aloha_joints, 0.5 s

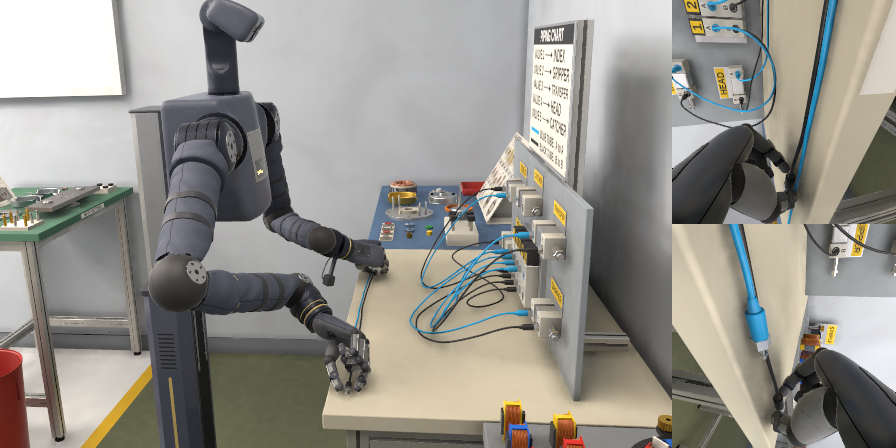R joints 5 60 -60 125 -26 -96 53, 354 -391 10, 5 -77 -64, 100 0 8, 8, tips 12 31 124, 15 63 125, 7 44 74, -10 40 66, -22 40 60. L joints 0 30 -54 121 -46 -99 29, 370 240 10, 13 76 -64, -99 11 -8, 9, tips 11 -30 124, 15 -64 125, 6 -43 74, -10 -40 66, -22 -40 59. Torso joints 771. Base. Camera 472 -1475 604, -12 96 -26, 99 11 -3
[-0.007, 0.529, -0.940, 2.113, -0.799, -1.724, 0.498, 0.09, 0.011, -0.030, 0.124, 0.015, -0.064, 0.125, 0.006, -0.043, 0.074, -0.010, -0.040, 0.066, -0.022, -0.040, 0.059, 0.091, 1.055, -1.042, 2.178, -0.458, -1.672, 0.923, 0.08, 0.012, 0.031, 0.124, 0.015, 0.063, 0.125, 0.007, 0.044, 0.074, -0.010, 0.040, 0.066, -0.022, 0.040, 0.060, 0.771, 0.000, 0.000, 0.000]

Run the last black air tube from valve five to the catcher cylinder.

[-0.007, 0.529, -0.938, 2.103, -0.789, -1.716, 0.504, 0.00, 0.015, -0.037, 0.124, 0.016, -0.054, 0.125, 0.006, -0.043, 0.074, -0.010, -0.040, 0.066, -0.022, -0.040, 0.059, 0.089, 1.055, -1.043, 2.170, -0.453, -1.660, 0.932, 0.00, 0.015, 0.039, 0.125, 0.016, 0.055, 0.125, 0.007, 0.044, 0.074, -0.010, 0.040, 0.065, -0.021, 0.040, 0.060, 0.770, 0.000, 0.000, 0.000]
